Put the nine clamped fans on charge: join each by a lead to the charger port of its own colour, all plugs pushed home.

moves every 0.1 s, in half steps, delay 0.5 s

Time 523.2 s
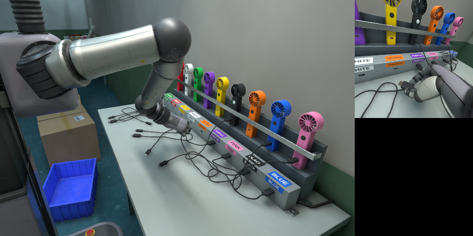C525 R507602435530581551586501448006t512526604i513552605m505538552r492536547e495515381

R512508511506528489500
R508504506502516494500
hold
hold
hold
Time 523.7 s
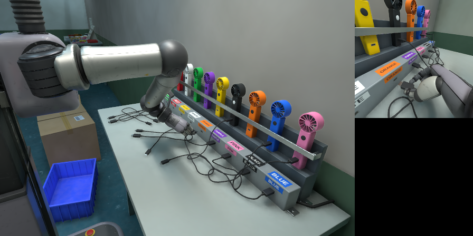C525 R514605440560571537553501415007t512526605i513552605m505538553r492536547e493527394

R502498501500504500500
R504496501500506500500
R509496502
R508498503
R505498504
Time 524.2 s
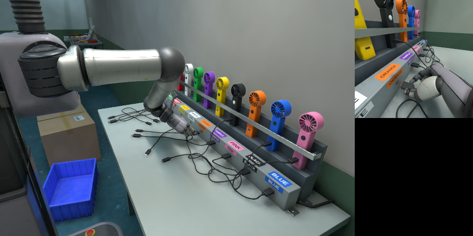C525 R516606441565568532544500410007t512526605i513552605m505538553r492536548e492529397

R501500506
R498500506
R498500506
R498500506
R498500506
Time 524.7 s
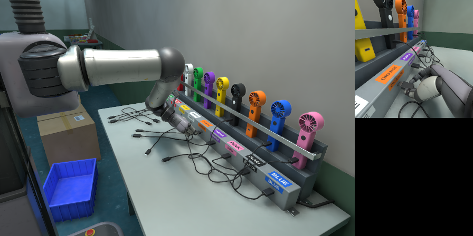C525 R517606442566568530542500409007t512526605i513552605m505538553r492536548e492529397

R497500508t502508497i501492497
Rt502510497i501490497
Rt502511496i502488496
Rt501512496i502486495
Rt501513495i503484494
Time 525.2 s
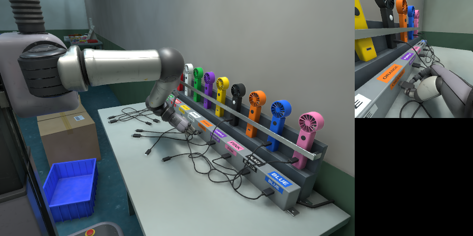C525 R517606442566568530542500409007t512526605i513553605m505538553r492536548e492530398

Rt501514495r500500499
Ri503484494
Rm500500499
R500498503500502500500
R503498502500504500500
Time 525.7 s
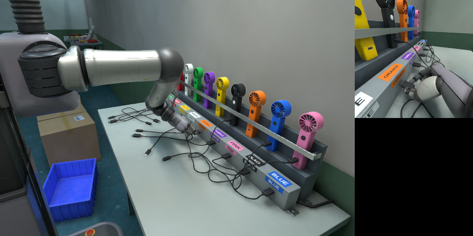C525 R517606443566568530542500409006t514527604i513553605m505538553r492536548e492530398

R505500504500506500500
R506500502500508500500
R506500502501508498500
hold
hold
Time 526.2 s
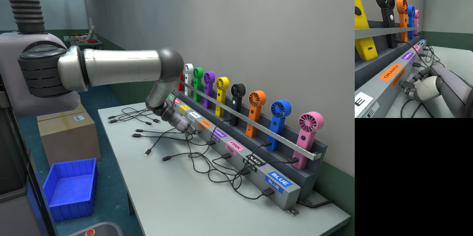C525 R517606443566569530541500409005t513527604i513552605m505538552r492536547e492530398

R503500502500500500500
hold
hold
R505500504t505517494i503481492m500500501
Rt505524490i504474488
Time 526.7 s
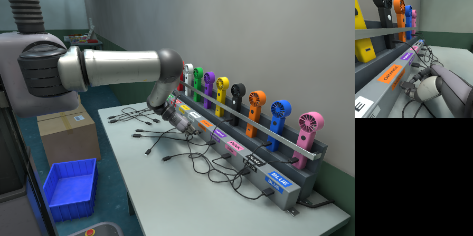C525 R518606443568568527537501407005t511527604i514552605m505538552r492536547e491531399

R506500505502502501500t506525489i505473487
R508500506504502501500
R511500508506502502500
R513500510506502502500
R516500509506504502500
R517500510506504502500
